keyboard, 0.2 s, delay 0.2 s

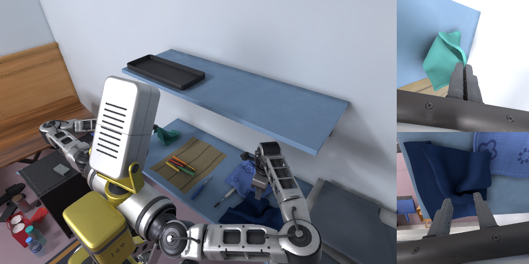R 211 736 549, 0 100 0, 51 0 86, 35. L -243 745 973, 53 59 61, 38 -81 44, 3. Base. Camera 873, -2 63 78, 100 3 0

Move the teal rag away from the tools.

L> a7 f18 s8 k3 j2 x3
